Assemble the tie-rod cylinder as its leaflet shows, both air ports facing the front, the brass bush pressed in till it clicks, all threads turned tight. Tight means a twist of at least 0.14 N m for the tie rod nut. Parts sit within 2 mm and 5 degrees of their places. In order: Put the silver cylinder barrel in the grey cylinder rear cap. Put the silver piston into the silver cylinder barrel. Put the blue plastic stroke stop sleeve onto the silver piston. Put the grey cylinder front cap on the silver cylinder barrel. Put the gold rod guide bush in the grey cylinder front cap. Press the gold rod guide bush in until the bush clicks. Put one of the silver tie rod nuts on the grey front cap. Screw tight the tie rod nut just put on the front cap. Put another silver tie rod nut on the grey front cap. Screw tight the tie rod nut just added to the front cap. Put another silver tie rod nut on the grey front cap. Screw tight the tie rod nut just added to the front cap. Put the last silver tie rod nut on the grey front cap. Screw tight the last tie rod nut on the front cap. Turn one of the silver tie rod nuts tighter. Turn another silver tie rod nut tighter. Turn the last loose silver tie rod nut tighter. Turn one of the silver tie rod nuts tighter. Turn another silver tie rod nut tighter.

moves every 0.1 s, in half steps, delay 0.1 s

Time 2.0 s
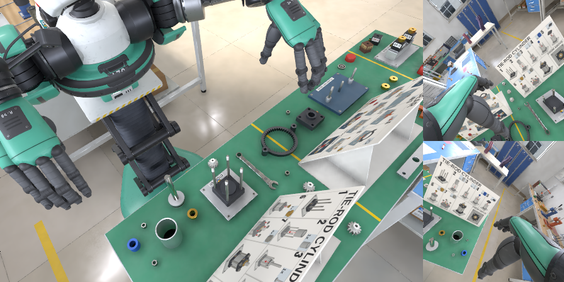C553 R435592305500600499559499420096t515488623i521606624m504606625r487607622l472604602e345584316 L534590355500600500440499580096t515512623i521394624m504394625r487393622l472396602e532586445

hold
B503504503
B509515510
R506500501 L506502501 B516526517
B518531520
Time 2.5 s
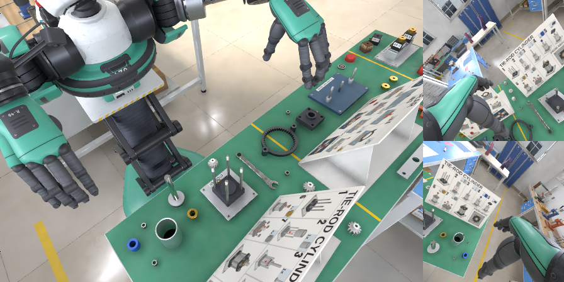C553 R443592306501600499562499421096t515488623i521606624m504606625r487607622l472604602e355584315 L541589359501600501438500578096t515512623i521394624m504394625r487393622l472396602e539586449

B515526517
B508513509
hold
hold
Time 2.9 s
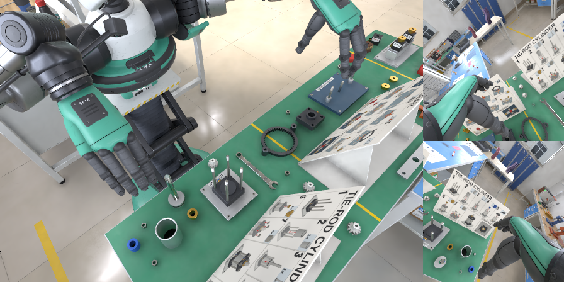C553 R457592308500600499564499423096t515488623i521606624m504606625r487607622l472604602e367584314 L553590364499600500435499576096t515512623i521394624m504394625r487393622l472396602e546586454

hold
hold
hold
hold
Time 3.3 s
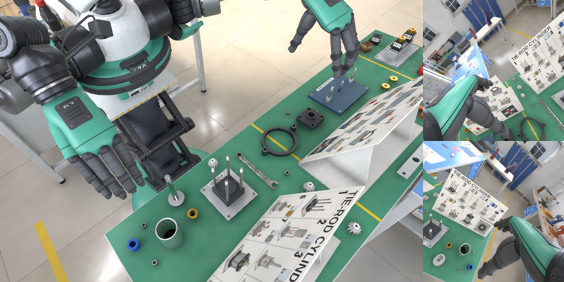C553 R458592308500600499564499423096t515488623i521606624m504606625r487607622l472604602e366584314 L553590364499600500435499576096t515512623i521394624m504394625r487393622l472396602e546586454

hold
hold
hold
hold
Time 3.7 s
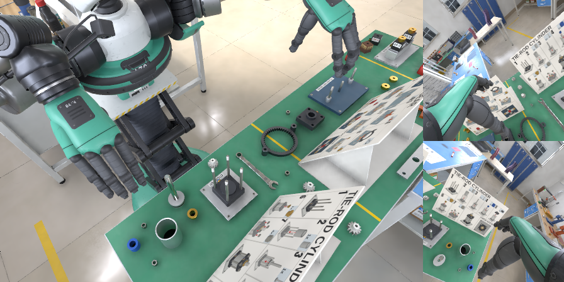C553 R456592308501600499564499423096t515488623i521606624m504606625r487607622l472604602e366584314 L552590364500600500435500576096t515512623i521394624m504394625r487393622l472396602e546586454

R504500502
R504502505503502498500
R504504509510504493500
R508506514515506489500
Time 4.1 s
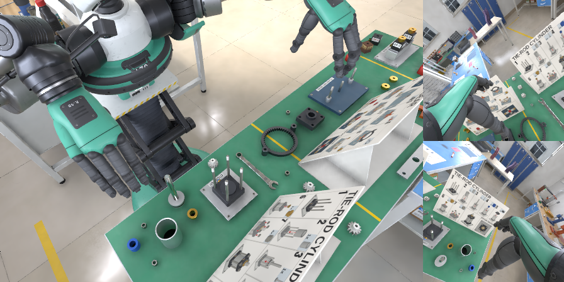C553 R458593310504600504563501422096t515488623i521606624m504606625r487607622l472604602e366585314 L552590364500600500435499576096t515512623i521394624m504394625r487393622l472396602e546586454

R514506519521508487500e492502503
R521506525528510484500e494500502
R521506529533512481500e492506503
R522508533539516479500e491508501
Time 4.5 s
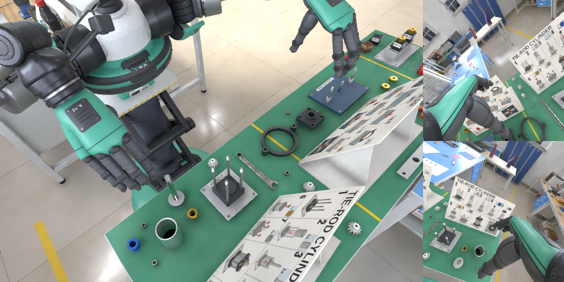C553 R463594316517596524557510418096t515488623i521606624m504606625r487607622l472604602e365585314 L552590364500600500435499576096t515512623i521394624m504394625r487393622l472396602e546586454

R523504538546520479500e488506501
R525498541552522477500e487504502
R527494544559526476500e485506503
R527486544568530478500e488510504
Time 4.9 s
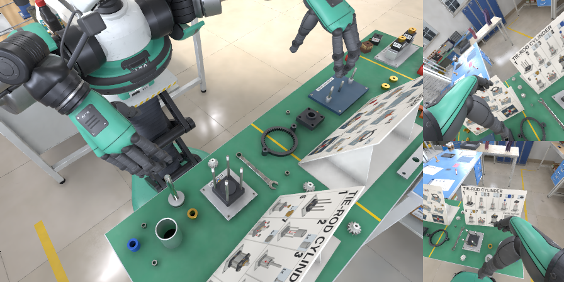C553 R469593325536578551548531418096t515488623i521606624m504606625r487607622l472604602e362587315 L552590364500600500435499576096t515512623i521394624m504394625r487393622l472396602e546586454

R526478543575534480500e481508504
R526472538583538481500e485508506
R525464531591540485500e482510506
R524458522599542490500e482510506
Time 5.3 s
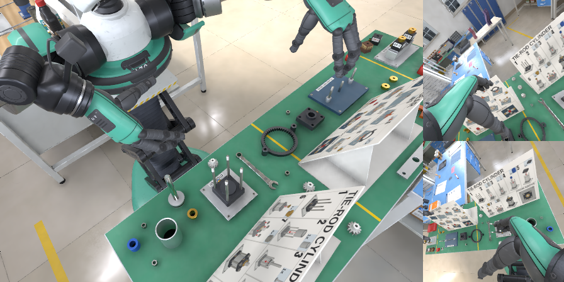C553 R475586335562533572534571438096t515488623i521606624m504606625r487607622l472604602e359589316 L552590364500600500435499576096t515512623i521394624m504394625r487393622l472396602e546586454

R521452512606544492500e479510508
R519448499614544496500e479512508
R518444487623542499500e483512507
R518442474632540500500e485512506
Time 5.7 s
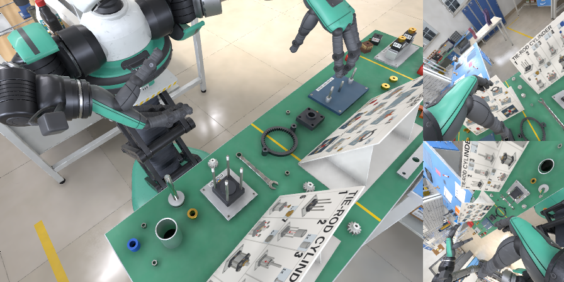C553 R481573334583475550527596503096t515488623i521606624m504606625r487607622l472604602e355591318 L552590364500600500435499576096t515512623i521394624m504394625r487393622l472396602e546586454

R519442461642538500500e485510506
R519444449649534500500e491506504
R523452441652530498500e500504500
R527466438646526497500
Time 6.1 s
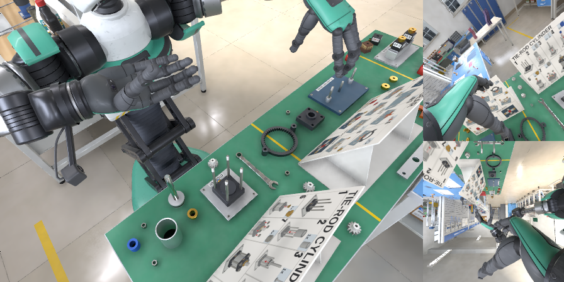C553 R486559320588459476540534585096t515488623i521606624m504606625r487607622l472604602e353592319 L552590364500600500435500576096t515512623i521394624m504394625r487393622l472396602e546586454

R532490439635524498500
R537514446626526502500
R538538457615526508500e531506485
R536562471605526515500e535506484
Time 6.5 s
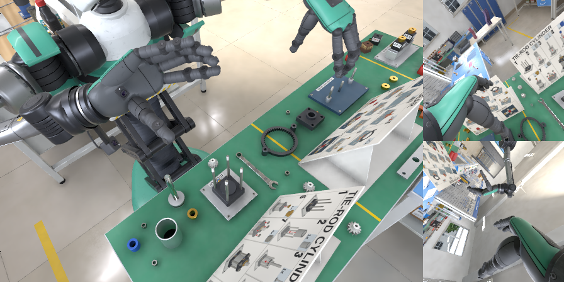C553 R493563308581496442553464577096t515488623i521606624m504606625r487607622l472604602e359593316 L552590364500600500435499576096t515512623i521394624m504394625r487393622l472396602e546586454

R531588485598528525500e540510483
R520604497590528531500
R505614506582530537500
R488614511573532538500
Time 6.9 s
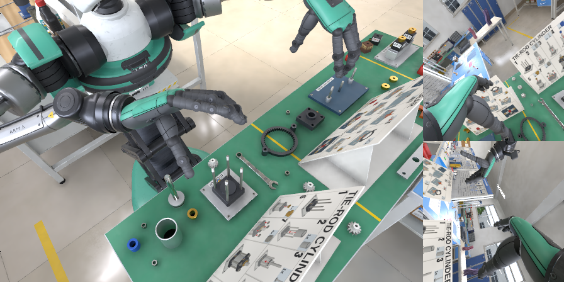C553 R497587306563554443576441528096t515488623i521606624m504606625r487607622l472604602e366594313 L552590364500600500435499576096t515512623i521394624m504394625r487393622l472396602e546586454

R474610512566536539500
R462602508557540537500
R450590502548542535500e515512497
R443578497541544532500e510514497
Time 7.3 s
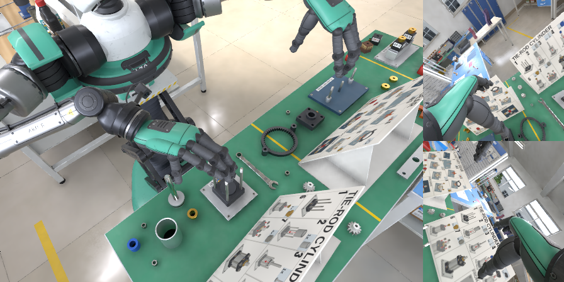C553 R488611308530588462590461481096t515488623i521606624m504606625r487607622l472604602e370596312 L552590364500600500435499576096t515512623i521394624m504394625r487393622l472396602e546586454

R439566490533546528500e506514498
R439556488525548524500
R439546485520548520500
R442534485516544518500
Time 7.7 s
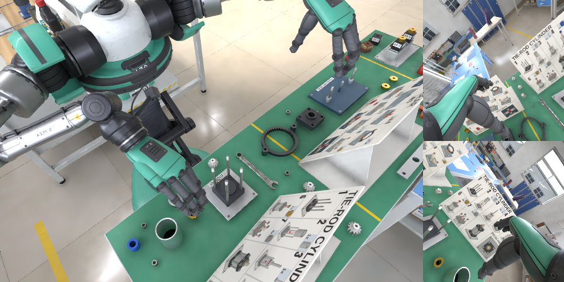C553 R474624306503597477581484444096t515488623i521606624m504606625r487607622l472604602e370598312 L552590364500600500435499576096t515512623i521394624m504394625r487393622l472396602e546586454

R445528486510542517500
R451522487508538514500
R457518489504532512500e500510500
R463514490501528509500
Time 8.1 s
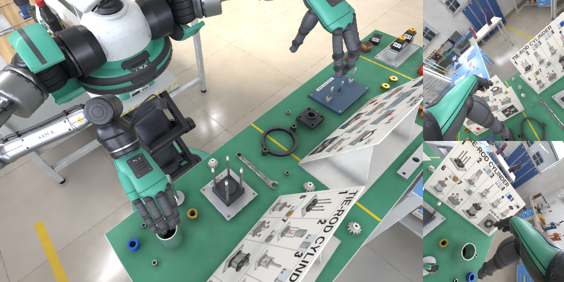C553 R462630304487598487561497421096t515488623i521606624m504606625r487607622l472604602e370599312 L552590364500600500435499576096t515512623i521394624m504394625r487393622l472396602e546586454

R470508492500522507500
R476506495502516506500
R486502498501510504500
R494500499
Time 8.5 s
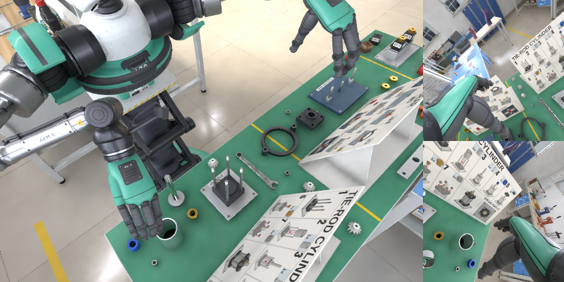C553 R457632303483598489553500415096t515488623i521606624m504606625r487607622l472604602e369600312 L552590364500600500435499576096t515512623i521394624m504394625r487393622l472396602e546586454

hold
R500500500500500500500
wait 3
Li501500500r500507501l500501501
Li502500500m501500500r500533498l501518507
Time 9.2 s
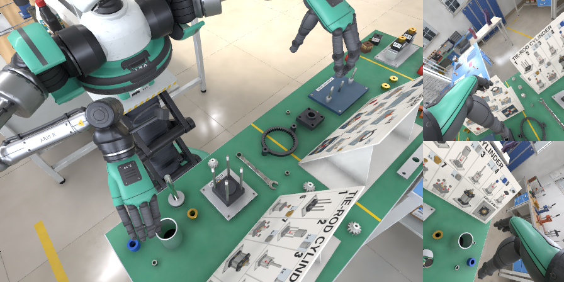C553 R457632303482598489553500415096t515488623i521606624m504606625r487607622l472604602e369600312 L552590364500600500435499576096t515512623i522394624m504394625r488397622l472397603e546586454

Lm502500500r501562474l505549500
Li502500500r502556453l507563474
Lr501532449l505545454
Lr501508471l501518459
